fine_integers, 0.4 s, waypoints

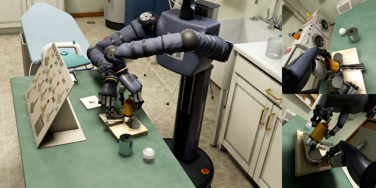R 604 47 36, 41 32 -85, 67 53 52, 0, tips 16 48 122, 25 53 126, 6 51 126, -10 42 58, -22 42 53. L 573 131 103, 0 0 -100, 16 -99 0, 49, tips 14 -14 125, 24 -78 126, 6 -78 126, -10 -40 66, -21 -39 60. Camera 1540 1027 919, -66 -57 -50, -68 73 6
60430,4729,3565,12252,25302,7078,0,1581,4764,12173,2470,5253,12566,612,5091,12573,-1038,4225,5784,-2170,4160,5259,57295,13072,10339,-31313,-2529,3,4918,1439,-1428,12452,2412,-7848,12567,638,-7844,12554,-1005,-4039,6621,-2114,-3871,5995

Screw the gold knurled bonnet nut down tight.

60533,4721,2035,12418,25467,6829,0,1608,4868,12174,2294,4715,12365,595,4475,12302,-1057,4239,5766,-2156,4138,5300,57532,13074,10205,-30361,-7933,87,4870,1459,-1462,12455,2412,-7865,12569,637,-7853,12553,-1008,-4044,6587,-2092,-3912,5951
